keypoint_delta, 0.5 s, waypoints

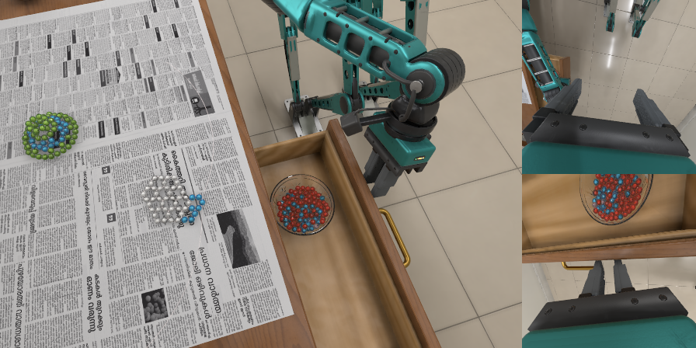R 197 542 226, -11 94 -33, -31 28 91, 21. L 348 199 467, 0 100 0, 96 0 28, 94. Camera 1253, 0 91 41, 100 0 0

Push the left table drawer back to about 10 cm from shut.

R422500477498501503501498495 L500500500
